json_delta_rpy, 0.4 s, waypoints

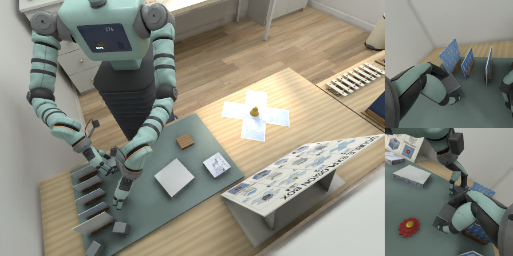R 572 55 69, -13 35 -93, 90 43 3, 34, tips 11 15 104, 18 61 105, 3 62 105. L 688 112 57, -2 -37 -93, -99 13 -3, 34, tips 13 -16 104, 17 -62 105, 3 -63 105. Base. Camera 903 412 740, -59 -6 -80, -2 100 -7

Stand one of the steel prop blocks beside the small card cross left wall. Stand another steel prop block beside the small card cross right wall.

{"right": {"position": {"x": -1.9, "y": -10.5, "z": 77.0}, "rotation": {"roll": 0.0, "pitch": 0.0, "yaw": 0.1}, "grip": 0.24, "thumb": {"thumb_x": 4.0, "thumb_y": 25.0, "thumb_z": -7.0}, "index": {"index_x": -0.8, "index_y": -17.5, "index_z": -5.1}, "middle": {"middle_x": 0.2, "middle_y": -9.9, "middle_z": -3.0}}, "left": {"position": {"x": -1.2, "y": 2.2, "z": 62.0}, "rotation": {"roll": 0.1, "pitch": -0.1, "yaw": 0.5}, "grip": 0.24, "thumb": {"thumb_x": 2.5, "thumb_y": -26.6, "thumb_z": -8.1}, "index": {"index_x": -0.1, "index_y": 17.7, "index_z": -4.9}, "middle": {"middle_x": 0.4, "middle_y": 9.7, "middle_z": -3.0}}, "base": {"forward": 0.0, "left": -0.5, "turn_left": 0.0}}
